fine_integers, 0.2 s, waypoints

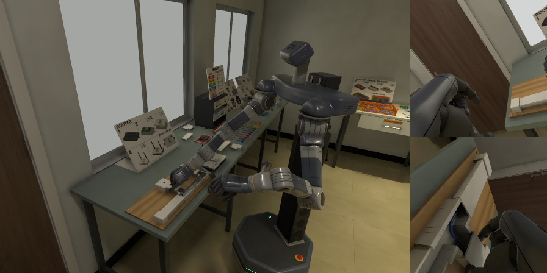R 661 22 800, 39 -43 -81, 75 66 1, 24, tips 15 21 124, 15 74 125, 6 45 62, -10 43 56, -22 42 51. L 549 343 977, 45 -30 -84, -79 32 -53, 32, tips 15 -14 125, 15 -79 125, 6 -43 74, -10 -40 66, -21 -39 60. Base. Camera 796 1005 1530, -26 -87 -41, -96 27 3
66122,2239,80004,10534,23235,-3281,2392,1458,2056,12420,1540,7405,12532,605,4491,6217,-1032,4279,5554,-2194,4198,5054,54862,34336,97705,-15376,23649,-7551,3233,1484,-1395,12458,1485,-7911,12538,636,-4344,7416,-982,-3989,6606,-2111,-3873,5978,0,0,0

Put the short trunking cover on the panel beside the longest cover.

66102,2288,79936,10474,23073,-3320,923,1563,3744,12117,1644,5809,12232,605,4499,6219,-1056,4311,5539,-2123,4123,5141,54856,34327,97718,-15366,23645,-7535,3244,1461,-1379,12459,1481,-7917,12535,635,-4320,7390,-987,-3987,6593,-2084,-3865,5984,7,-8,3
